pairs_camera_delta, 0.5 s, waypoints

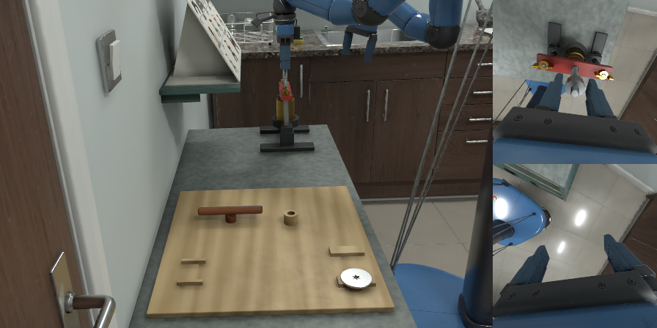R 388 -385 1763, -11 90 42, -58 -41 71, 94. L 120 -313 1559, 4 91 40, 3 -40 91, 40. Base. Camera 1408, -4 -91 -40

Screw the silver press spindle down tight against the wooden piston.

R: position x=+0 y=+0 z=+0 | L: position x=+0 y=+0 z=+0 rotation rx=-2.4 ry=-57.2 rz=-25.3 | base forward=+0 left=+0 turn_left=+0.0
